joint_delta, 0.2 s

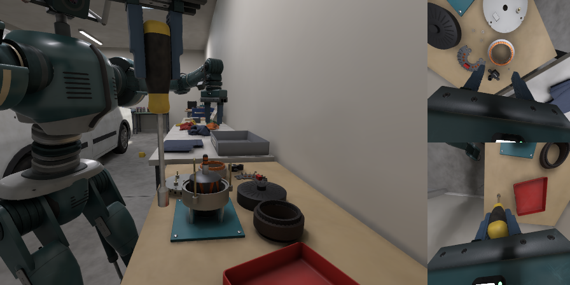R joints 117 49 -97 91 -71 103 -87, 469 -259 365, -1 1 -100, 75 66 0, 29. L joints 97 75 -85 119 -83 99 -77, 373 334 251, 0 0 -100, -86 51 0, 59. Torso joints 401. Base. Camera 604 -495 327, -26 95 -19, 96 27 0

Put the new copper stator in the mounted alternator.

R499503500498499499496471 L500495500499500501504500 B495509516
